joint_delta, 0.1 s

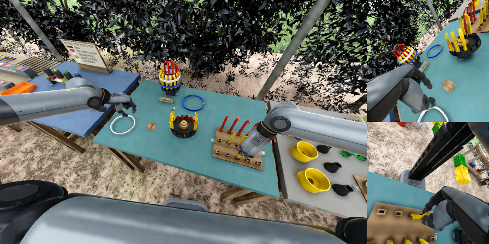R joints 50 94 -64 137 105 -65 -96, 385 -240 116, 32 -5 -94, -75 59 -29, 0, tips 17 36 124, 24 56 125, 6 44 75, -13 40 67. L joints 36 103 -54 124 91 -30 1, 512 331 153, -1 0 -100, -84 55 0, 10, tips 17 -27 124, 25 -65 125, 6 -44 75, -13 -40 66. Torso joints 682. Base. Camera 124 8 621, 61 7 -79, 11 -99 0

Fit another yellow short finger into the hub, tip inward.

Rt500505500i500494500m500500500r500500500 Lt500500500i500500500m500500500r500500500 B500500500
